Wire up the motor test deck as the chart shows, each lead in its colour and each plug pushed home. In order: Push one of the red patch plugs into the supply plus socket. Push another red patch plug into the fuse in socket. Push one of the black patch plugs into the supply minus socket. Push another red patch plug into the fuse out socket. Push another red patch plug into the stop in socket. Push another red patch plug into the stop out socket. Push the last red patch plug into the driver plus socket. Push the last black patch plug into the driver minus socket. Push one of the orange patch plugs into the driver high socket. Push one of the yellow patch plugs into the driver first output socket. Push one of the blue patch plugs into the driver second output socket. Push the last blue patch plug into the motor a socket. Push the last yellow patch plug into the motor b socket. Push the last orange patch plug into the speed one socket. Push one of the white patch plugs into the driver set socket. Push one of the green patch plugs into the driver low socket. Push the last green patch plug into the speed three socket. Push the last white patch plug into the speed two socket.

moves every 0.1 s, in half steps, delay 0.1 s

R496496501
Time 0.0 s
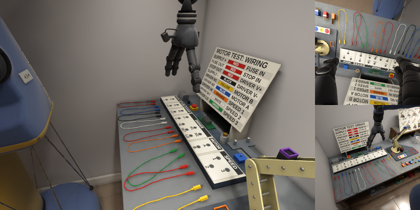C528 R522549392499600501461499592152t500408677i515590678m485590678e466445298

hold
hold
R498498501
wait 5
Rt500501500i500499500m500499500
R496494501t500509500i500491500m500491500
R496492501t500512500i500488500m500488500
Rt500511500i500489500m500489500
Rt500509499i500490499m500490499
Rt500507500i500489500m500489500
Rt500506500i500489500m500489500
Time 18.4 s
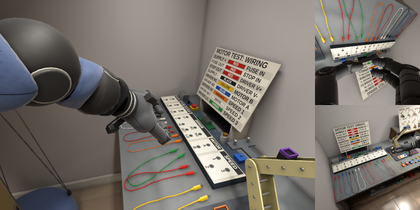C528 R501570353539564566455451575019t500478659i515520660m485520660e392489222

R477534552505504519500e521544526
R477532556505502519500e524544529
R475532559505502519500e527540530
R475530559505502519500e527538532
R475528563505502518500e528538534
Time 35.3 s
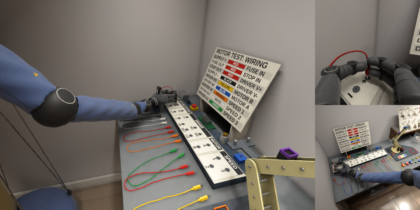C528 R525614505565503576576504435000t500488659i515507660m485514660e424557354

Rt500513492i500490494m500490494
R498498501498502501500
R505500509497500499500
R513502517495500498500
R510506515
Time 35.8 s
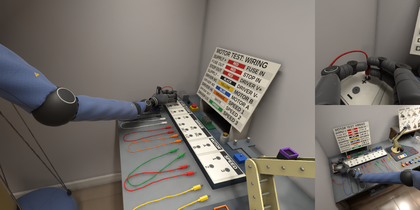C528 R526614506565503576575503434000t500488659i515507660m485514660e423558356

R502506510497500499500
R498508501
R497506499
R497506499
Rm500489494
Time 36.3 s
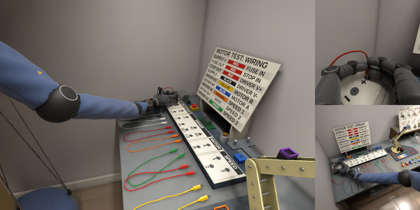C528 R527616507565503576576501434000t500488659i515507660m485514660e423557360

Rt500515490i500488493m500487493
Rt500516489i500487492m500486492
Rt500517488i500486492
R496496500
R496486500
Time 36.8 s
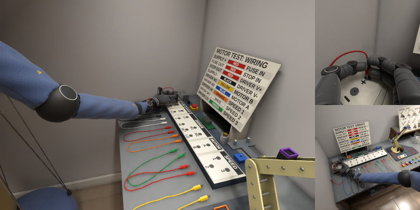C528 R527616507566503575575501434000t500488659i515507660m485514660e422557360

R497484499499500498500
R499490498500500496500t500514491i500489494m500488494e505494509
R497500499t500513491i500490494m500489494
R496506501499500498500t500513492
R496510501
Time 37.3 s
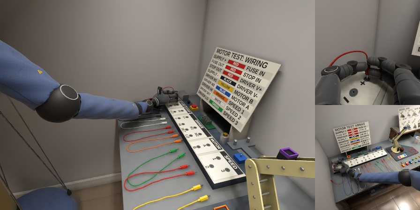C528 R527615507566502575575500434000t500488659i515507660m485514661e423557359

R498510501
R498508501t500513491
Rt500515490i500488493m500488493
Rt500516489i500487492m500486492
Rt500517488i500486492m500485492
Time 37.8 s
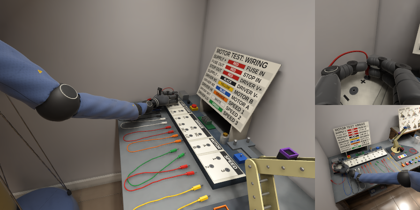C528 R527617507566502575575500434000t500488660i515507660m485514661e423557361

hold
R496502500
R496508500
R496514500
R496516500
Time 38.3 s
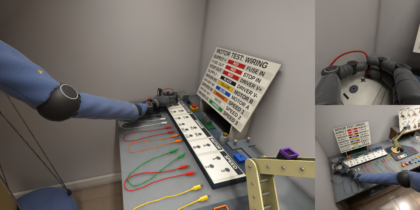C528 R527618507566502575575500434000t500488660i515507660m485514661e422557362

R496518500
R497522499
R497528499
R497530499
R497526499
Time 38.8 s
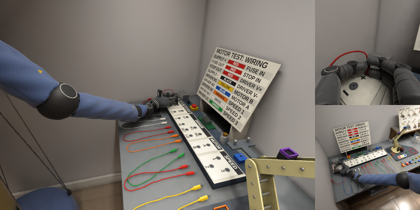C528 R527620507566502575575499434000t500488660i515507660m485514661e421558365

R497528499
hold
hold
R496514500
R496502500500500500500t500518488
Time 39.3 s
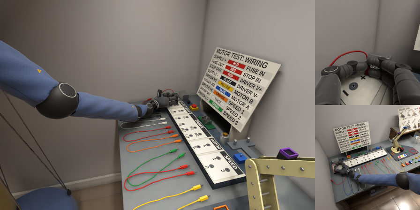C528 R527620507566502575575499434000t500488660i515507660m485514661e421558366

R496500500t500512491i500492494m500490493
R496498500t500500496i500503498m500499497
R496496500t500492499i500511500m500505499
R495492498t500491500i500512501m500506500e503494503
R489484494t500491501i500512501m500506501e508494488
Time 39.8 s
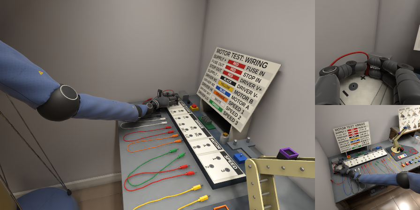C528 R527620507566502575575500434007t500485658i515512659m485516659e421558364

R484474487t500496500i500505500m500503500
R477464479t500498500i500502500
R473456474
R470454473
R471458475
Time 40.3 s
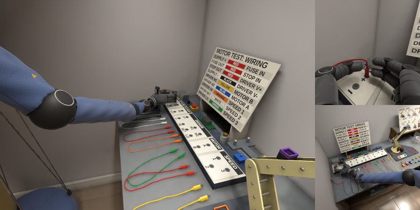C528 R523613503566502575575500434019t500478658i515520660m485520660e423558352

R481474484e507494469
hold
R499496503
hold
hold
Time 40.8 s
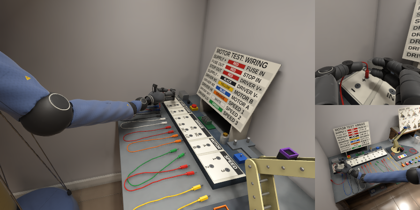C528 R520608499566502575575500434019t500478659i515520660m485520660e425557344

hold
hold
hold
hold
hold
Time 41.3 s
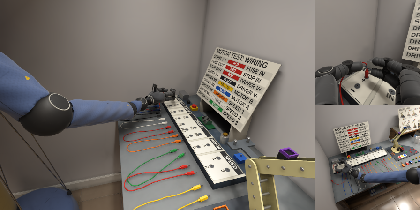C528 R520608499566502575575500434019t500478659i515520660m485520660e425557344

hold
hold
hold
hold
hold
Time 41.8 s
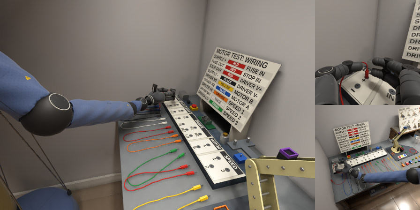C528 R520608499566502575575500434019t500478659i515520660m485520660e425557344

hold
R496490501492500495500
R494482500479500489500
R492480501463498482500
R491486499452496476500e549454477
